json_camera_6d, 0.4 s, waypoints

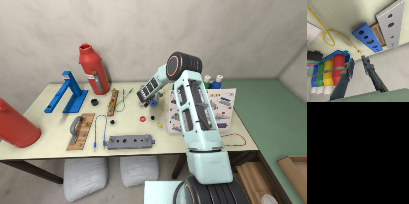R 43 -63 985, 35 -10 93, -92 -25 31, 30. Base. Head 0 47. Camera 782, 0 -68 -73
{"arm": {"position": [0.043, -0.063, 0.985], "rotation": [-0.202, 0.963, 0.176, -0.916, -0.250, 0.314], "gripper": 0.030}, "base": [0.000, 0.000, 0.000], "head": [-0.001, 0.819]}

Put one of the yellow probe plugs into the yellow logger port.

{"arm": {"position": [0.065, -0.086, 1.048], "rotation": [-0.277, 0.928, 0.251, -0.875, -0.351, 0.333], "gripper": 0.030}, "base": [0.000, 0.000, 0.000], "head": [-0.002, 0.819]}
